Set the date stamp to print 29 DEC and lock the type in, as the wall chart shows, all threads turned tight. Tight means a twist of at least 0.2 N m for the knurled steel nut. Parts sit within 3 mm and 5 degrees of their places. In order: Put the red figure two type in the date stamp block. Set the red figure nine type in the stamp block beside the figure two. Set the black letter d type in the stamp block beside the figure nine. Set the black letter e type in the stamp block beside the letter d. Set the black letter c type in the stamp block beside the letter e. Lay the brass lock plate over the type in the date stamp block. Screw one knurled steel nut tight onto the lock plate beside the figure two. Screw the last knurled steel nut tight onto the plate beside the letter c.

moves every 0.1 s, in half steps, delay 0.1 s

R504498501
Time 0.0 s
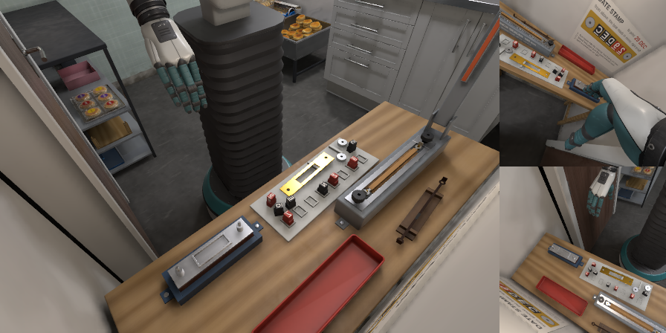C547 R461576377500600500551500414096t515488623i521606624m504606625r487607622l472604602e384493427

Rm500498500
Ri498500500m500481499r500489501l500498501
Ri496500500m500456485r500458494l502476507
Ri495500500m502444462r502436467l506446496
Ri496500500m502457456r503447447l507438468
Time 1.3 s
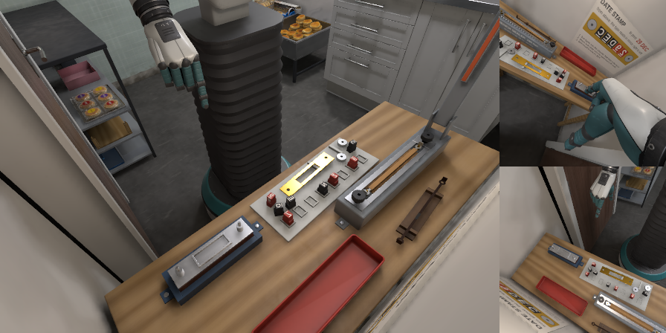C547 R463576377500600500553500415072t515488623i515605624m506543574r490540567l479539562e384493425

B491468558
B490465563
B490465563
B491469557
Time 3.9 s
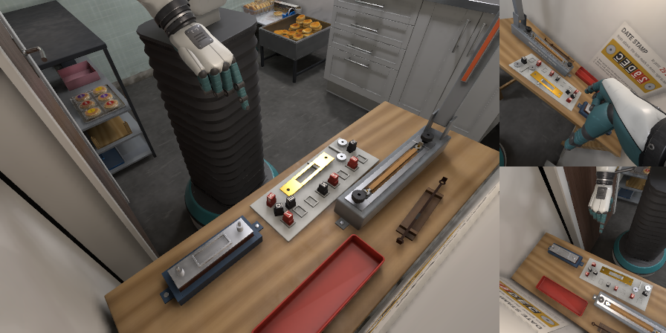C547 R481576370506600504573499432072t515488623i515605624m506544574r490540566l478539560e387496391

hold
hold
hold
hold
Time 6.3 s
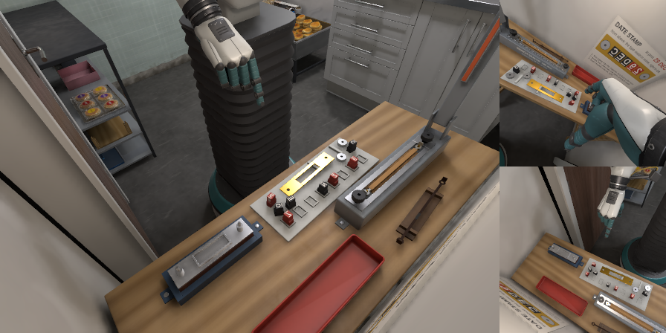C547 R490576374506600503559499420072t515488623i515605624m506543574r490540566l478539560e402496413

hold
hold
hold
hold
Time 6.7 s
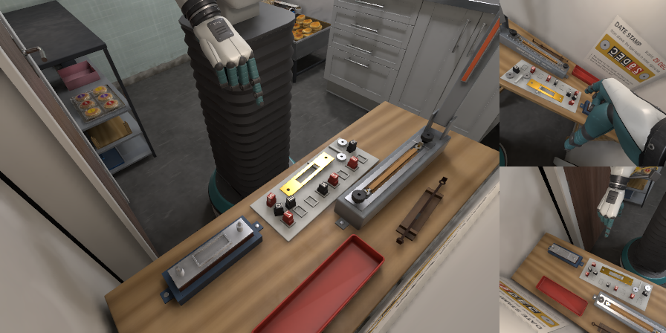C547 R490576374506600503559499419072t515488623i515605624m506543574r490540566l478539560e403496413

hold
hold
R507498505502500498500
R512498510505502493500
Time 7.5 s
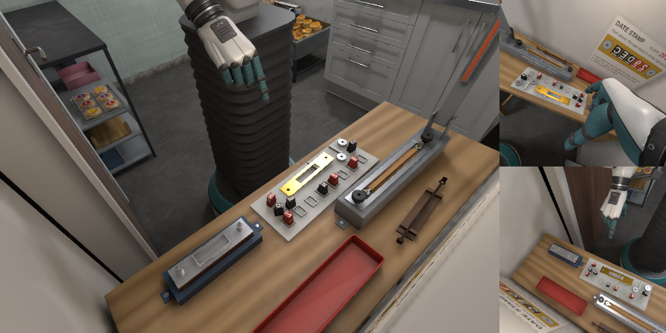C547 R493576377514599509557500418072t515488623i515605624m506543574r490540566l478539560e402497413

R549492541531516465500
R553486545535518461500
R557478544540520456500
R559470544548524453500
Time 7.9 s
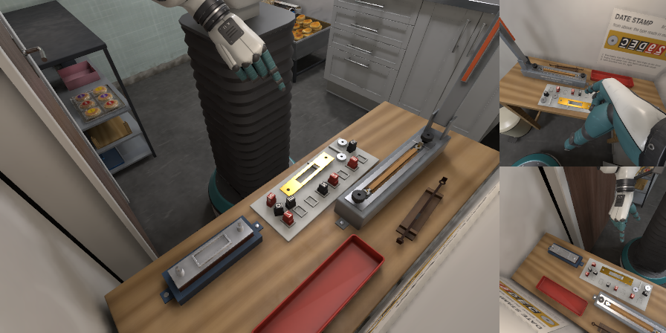C547 R504574387541587528548506412072t515488623i515605624m506543574r490540566l478539560e401501411

R559460542553528448500
R556450534559532445500
R550442523564536442500
R544434508570540439500
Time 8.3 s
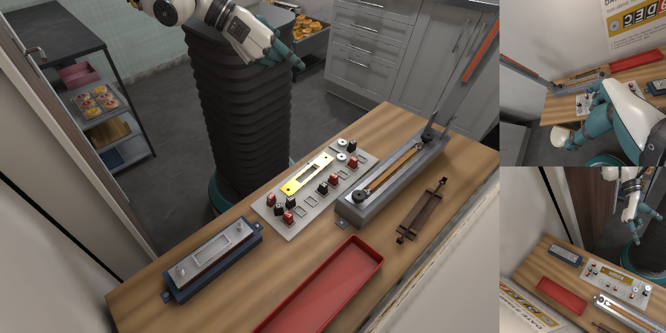C547 R516564395574551544535526410072t515488623i515605624m506543574r490540566l478539560e399509411

R533428491576544436500
R518426473579546436500
R503426451585550433500
R484434432587552431500
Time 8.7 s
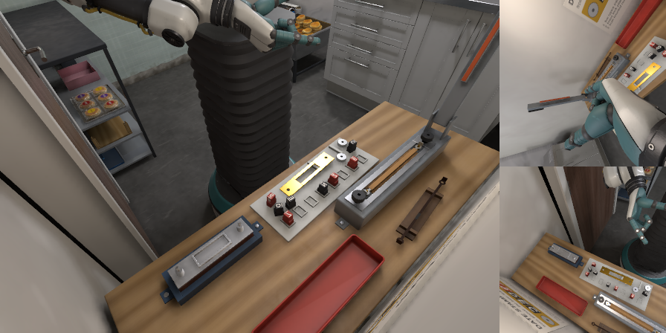C547 R522547391596491527527559424072t515488623i515605624m506543574r490540566l478539560e396519411

R463444412592558426500
R440458396594560422500
R421478388593562420500
R402496381594566413500
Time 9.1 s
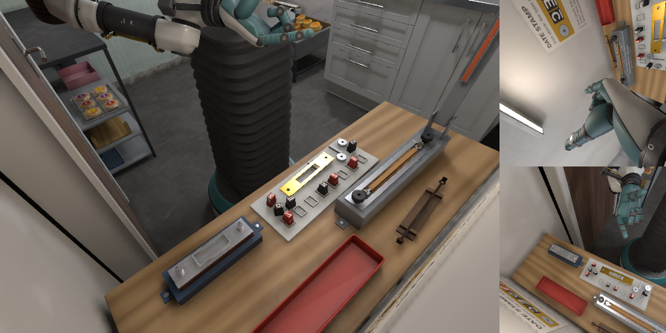C547 R512535369576444467541581458072t515488623i515605624m506543574r490540566l478539560e392534414

R388518387592568410500
R378542397591570406500
R374566413589572404500
R381586433586574400500e520588523
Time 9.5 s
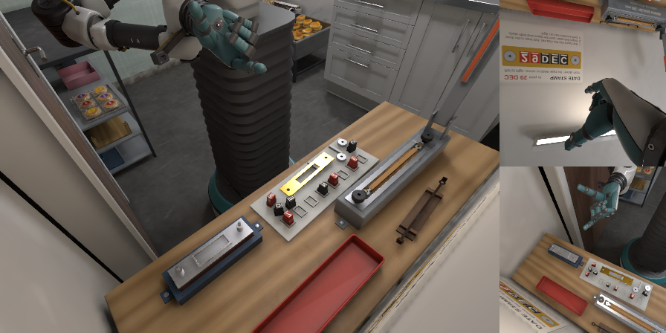C547 R485542344510459410575563480072t515488623i515605624m506543574r490540566l478539560e391548419

R394604455584576399500
R420614477580576401500
R451616497574568410500
R483606507563560420500
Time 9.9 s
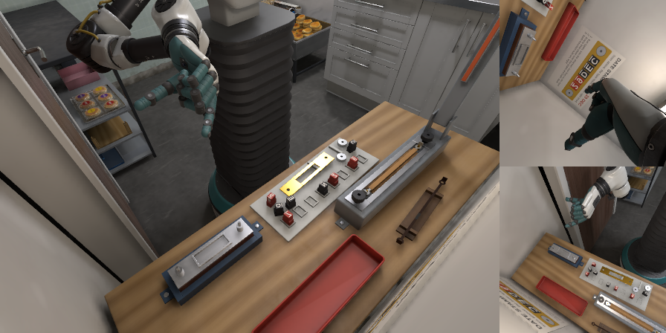C547 R463567336456529415590519460072t515488623i515605624m506543574r490540566l478539560e397567423

R507586507549550436500
R529574506540542446500
R541562502530532457500
R550552499523524464500
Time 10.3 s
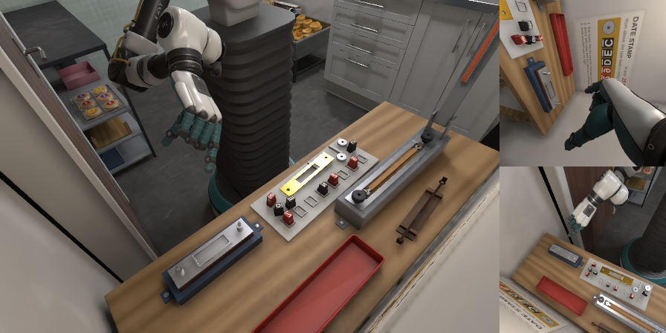C547 R465587339456574449575500434072t515488623i515605624m506543574r490540566l478539560e413585425

R556546498520520469500
R564540499518516473500
R573536501517514475500
R579530504515510478500
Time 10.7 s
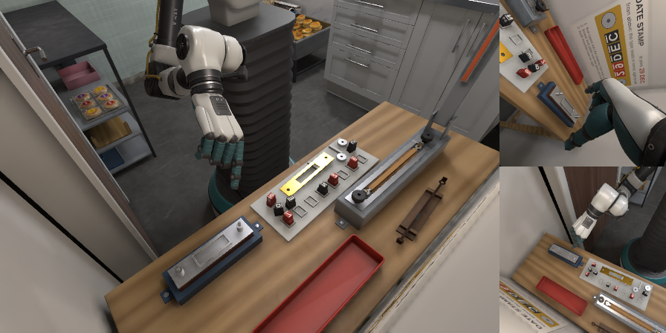C547 R477597339468588466565495424072t515488623i515605624m506543574r490540566l478539560e433595426

R586524510515508480500
R589520515515506482500
R594516519515504482500
R592510521516502484500
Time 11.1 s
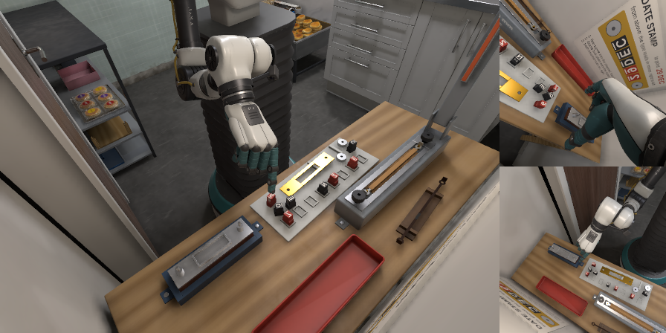C547 R493603341478595477560495420072t515488623i515605624m506543574r490540566l478539560e453599428

R592504523514500486500
R591498525512498486500
R587494528512498488500
R581490528510498488500
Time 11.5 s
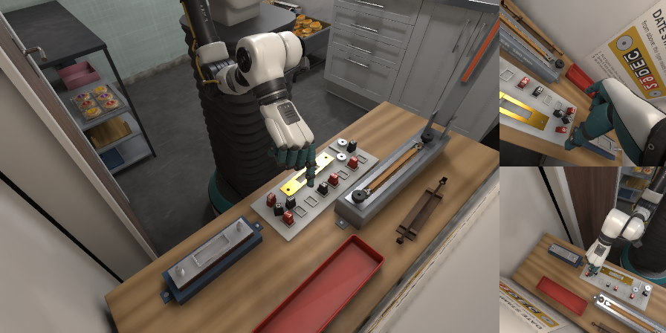C547 R514605346489599488560497420072t515488623i515605624m506543574r490540566l478539560e471599430

R577490529511496490500
R569488528509496491500
R563486527507496493500
R554488524507496495500
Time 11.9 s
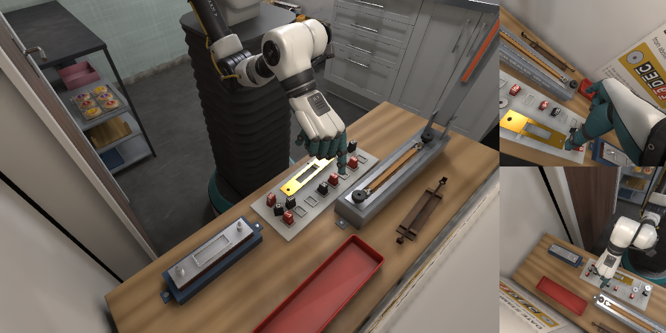C547 R530603352496600495561499421072t515488623i515605624m506543574r490540566l478539560e484595432

R546486522505496495500
R537488519505498495500
R529490516503498495500
R520492511
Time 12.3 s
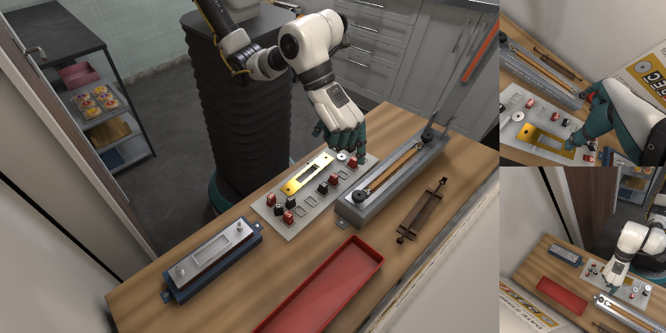C547 R539602356499600499563500422072t515488623i515605624m506543574r490540566l478539560e491593434

R513492508
hold
hold
hold
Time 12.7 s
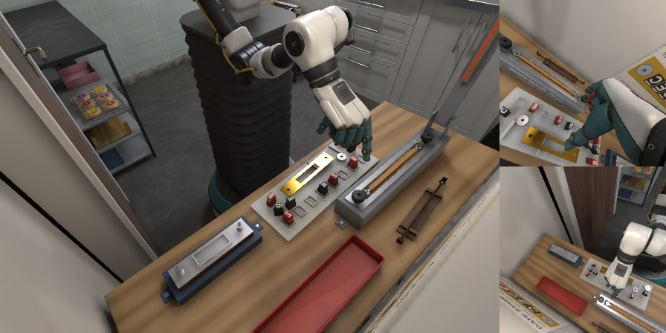C547 R541601356500600500563500423072t515488623i515605624m506543574r490540566l478539560e493592435

hold
hold
R501494506
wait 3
R498536502500498500500t500510501i500485501
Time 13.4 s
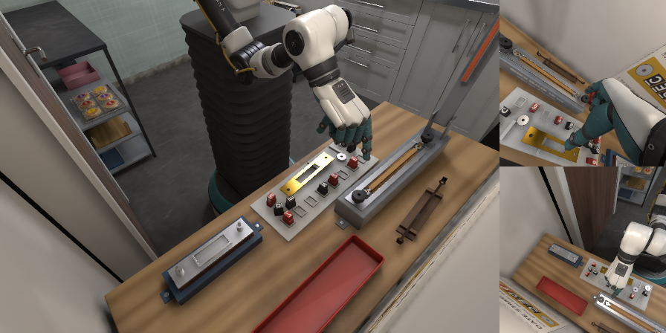C547 R541601357500600500563500423072t515488623i515605624m506543574r490540566l478539560e493592435

R496574503t500512501i500483501
R494598503t500513501i500485501
R496582501500498500500t500512500i500487500
R498550502t500513500i500486500
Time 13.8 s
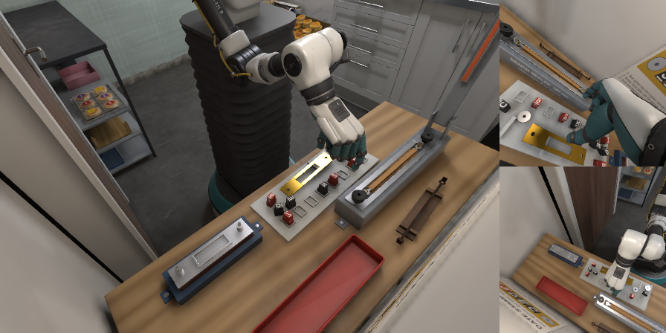C547 R540613357500600500564500423052t515499624i515589625m506543574r490540566l478539560e489596438

R501518504t500513500i500488500
R501498504t500512500i500488500
Rt500511500i500496500
Rt500509500i500495500
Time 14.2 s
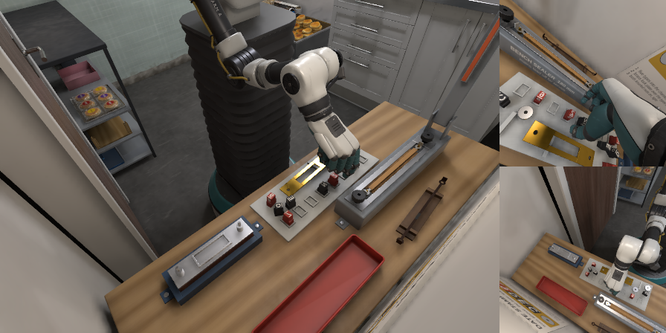C547 R540620357500600500565500424030t515514624i515575625m506543574r490540566l478539560e487597440

Rt500502500i500498500
Rt501508498i501486497m500500499r500500498l501500498
Rt500504500i499497500m500500501r500500499l501500499
Rm500500501
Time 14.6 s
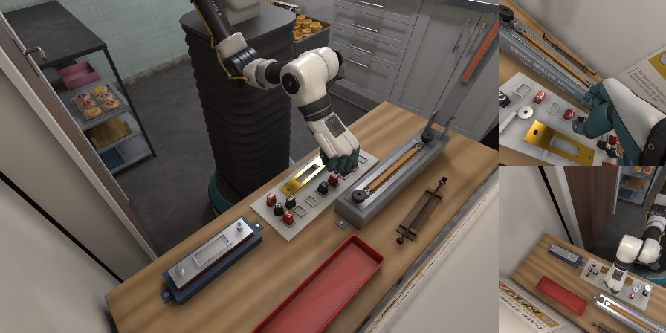C547 R540620357500600500565500424019t515521624i516568625m506543574r490540566l478539560e487597440

Rt500509499i500494499m500500499
Rt499500500i500502500m500501500r500500501
Rt500499500
R502502502m500500501
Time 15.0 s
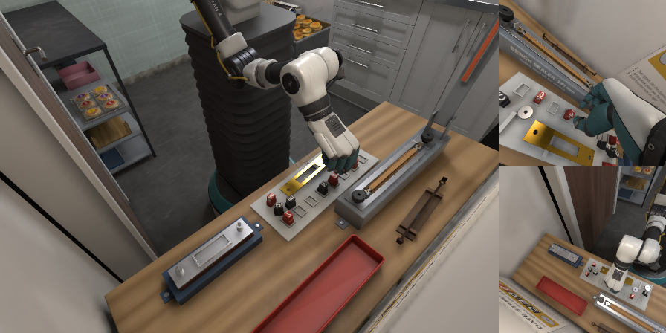C547 R540620357500600500565500424008t515530623i516562624m506543573r490540566l479539559e487597440

R505516503
R507530503500498500500
R505540503
R502536502
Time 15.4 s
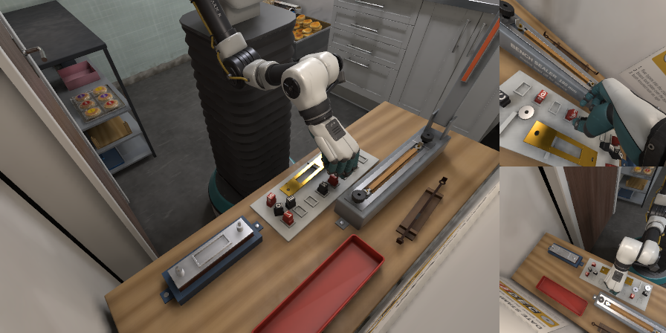C547 R541624357500600501565501424015t515526624i515568625m506544574r490540566l479539559e487598440

R501522504
hold
hold
Rt500502500i500499500
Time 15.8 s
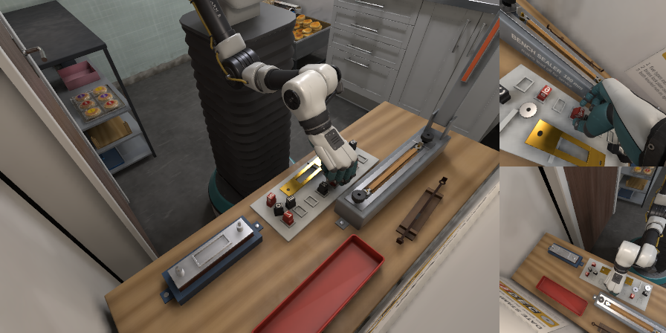C547 R541629357500600500565500424015t515526624i515568625m506543574r490540566l479539559e486599441

Rt500505500i500497500
hold
Rt500504500i500497500
Rt500503500i500497500
Rt500503500i500497500
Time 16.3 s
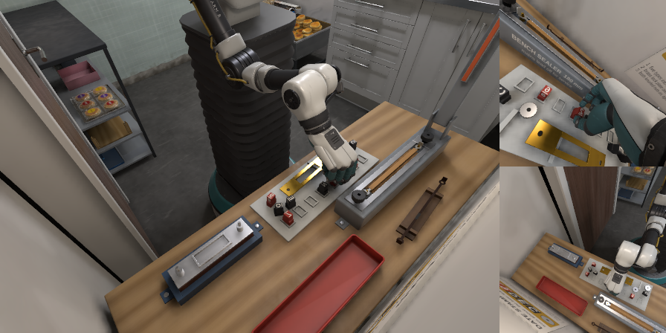C547 R541629357500600500565500424010t515530624i516566625m506543574r490540566l479539559e486599441

Rt500503500i500496500
Rt500503500i500496500
Rt500504500i500496500
Rt500501500i500499500
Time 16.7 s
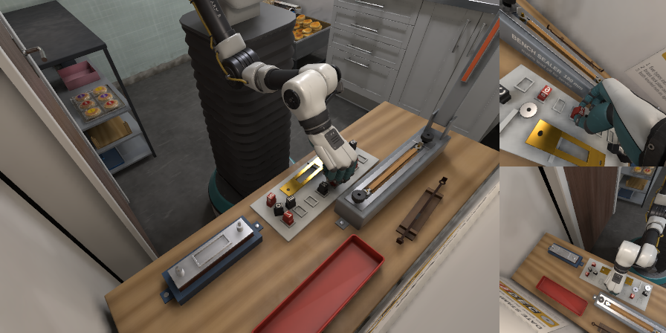C547 R541629357500600500565500424005t515533624i516562625m506543574r490540566l479539559e486599441

Rt500506498i500494498m500500499r500500499l500500499
Rt501511496i502489496m500500497r500500497l500500497
R500496502t501514495i502487495
R500474502t501514496i502487496m500500497r500500497
R500442502m500500497r500500497l501501498
